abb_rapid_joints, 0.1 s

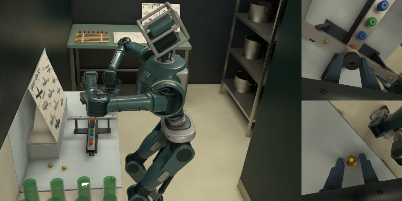R joints 85 66 -109 136 71 -75 12, 294 -234 15, 0 0 -100, -87 49 0, 31. L joints 95 18 -94 104 94 -86 -165, 392 10 123, 0 0 -100, -94 -34 0, 32. Torso joints 370. Base. Camera 311 1460 1043, -13 -86 -50, -99 12 6
T_ROB_R: MoveAbsJ [85.1,65.8,-109.4,136.1,71.1,-75.3,12.4], vmax, fine, tool0;
T_ROB_R: g_MoveTo 31.4;
T_ROB_L: MoveAbsJ [94.8,18.3,-94.1,104.4,93.8,-86.4,-164.5], vmax, fine, tool0;
T_ROB_L: g_MoveTo 32.0;
Set_torso [369.7];
Set_base [0.0,0.0,0.0];

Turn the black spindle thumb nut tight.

T_ROB_L: MoveAbsJ [94.8,18.3,-94.1,104.4,93.8,-86.4,-158.2], vmax, fine, tool0;
T_ROB_L: g_MoveTo 26.6;
Set_base [-0.2,-0.1,0.0];
